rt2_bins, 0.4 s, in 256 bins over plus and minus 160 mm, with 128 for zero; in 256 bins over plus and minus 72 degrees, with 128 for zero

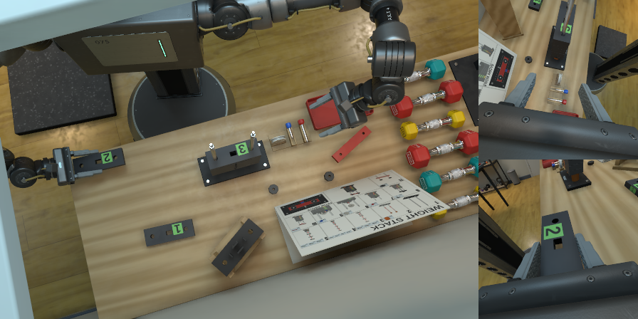R 373 -196 72, -16 90 -41, 98 17 0, 56. L 344 485 288, 13 -63 -77, -98 -21 0, 72. Base. Camera 628 241 1311, -18 2 -98, 7 100 0

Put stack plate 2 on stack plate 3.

0 137 171 187 129 128 129 148 128 128 128 128 128 128 88 128 128 128
